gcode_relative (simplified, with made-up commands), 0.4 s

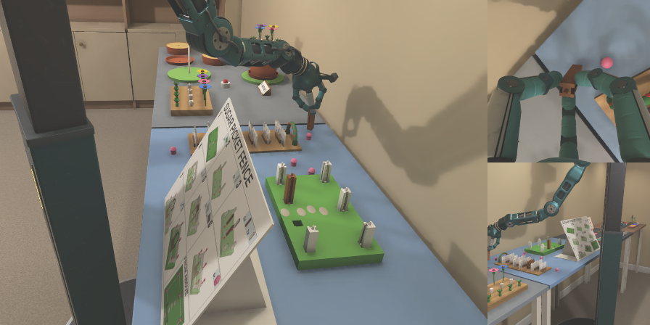R 654 48 93, 37 -4 -93, -92 10 -38, 18, tips 0 -18 151, 15 9 151, -14 8 150. Base. Camera -196 -771 559, 50 70 -51, 83 -56 5

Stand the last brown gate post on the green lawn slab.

G91 G1 X-33.8 Y-57.2 Z56.7 A-0.4 B0.1 C-16.9 S3.2
M100 (thumb) 0.0 1.9 0.1
M100 (index) -2.6 -1.8 -1.6
M100 (middle) 3.6 -1.7 -1.4
